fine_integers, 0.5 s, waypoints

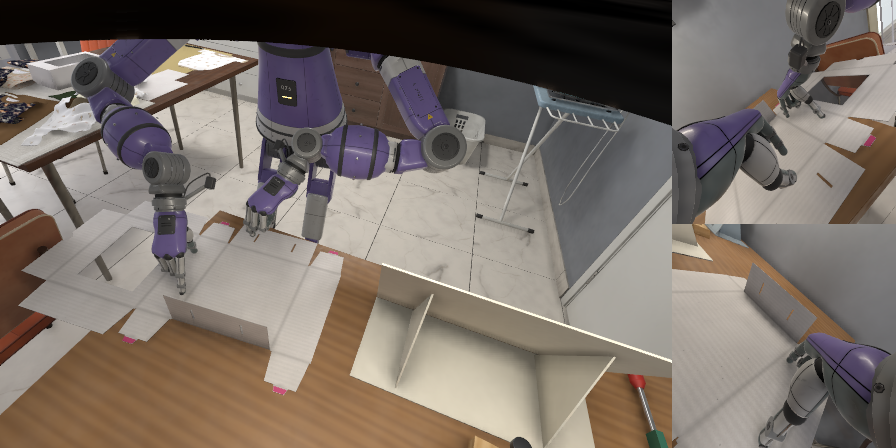R 452 -91 11, -1 7 -100, 95 31 1, 73, tips 15 -14 122, 15 104 124, 6 43 75, -10 40 66. L 334 32 67, 10 -12 -99, -90 41 -14, 14, tips 15 -26 125, 16 -68 125, 6 -44 74, -10 -40 66. Base. Camera 874 281 607, -75 -10 -66, -21 97 10
45225,-9136,1094,-18136,-24993,-792,7281,1498,-1423,12203,1529,10366,12401,583,4349,7468,-1017,3992,6635,33350,3228,6696,-16832,26141,-2430,1427,1488,-2633,12473,1555,-6760,12529,613,-4361,7409,-980,-4044,6597,0,0,0

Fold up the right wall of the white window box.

44710,-9314,-397,-18223,-24874,-651,5747,1936,-822,12299,1612,9171,12666,582,4348,7460,-1019,3992,6627,28192,3345,1843,-16776,25890,-4092,1447,1478,-2644,12472,1525,-6804,12555,604,-4356,7411,-978,-4044,6605,15,2,2
